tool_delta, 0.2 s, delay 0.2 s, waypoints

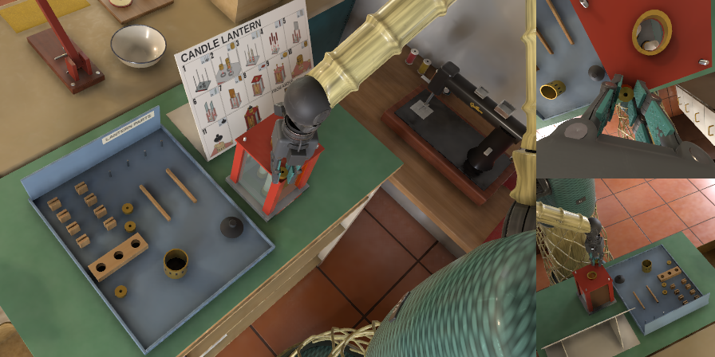R 176 842 537, 0 100 0, 100 0 9, 21. Base. Camera 1056, 14 85 51, 99 -17 0

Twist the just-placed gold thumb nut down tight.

R500499500500500508511 B500500500
